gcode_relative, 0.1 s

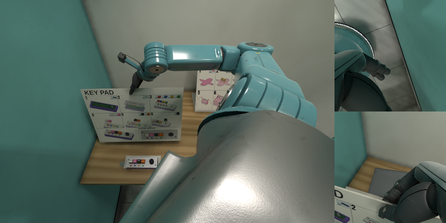R 442 -376 314, 36 44 -82, 48 -85 -24, 0, tips 15 42 124, 20 53 125, 6 54 125. L 220 240 -21, 80 -56 -24, 21 -12 97, 96, tips 15 12 123, 21 -106 124, 4 -106 125. Base. Head -58 48. Camera 77 -67 694, 36 -57 -74, -85 -53 0

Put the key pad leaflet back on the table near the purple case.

T1 G91 G1 X1.6 Y3.4 Z-6.2 A-0.1 B0.2 C-0.2 S0.2
